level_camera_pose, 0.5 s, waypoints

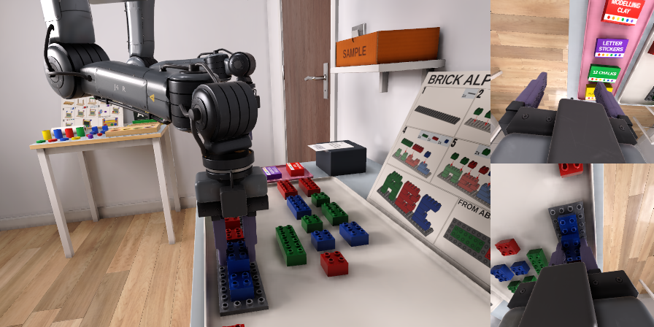R -31 252 399, -1 100 0, -99 -1 -12, 30. L -7 182 961, 0 100 0, 0 0 -100, 94. Base. Camera 1062, -2 28 96, 100 7 0
R492563350499600500401499488030 L498545490500600500500500400094 B500500500

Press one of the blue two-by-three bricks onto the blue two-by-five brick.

R492566350500600500401500488016
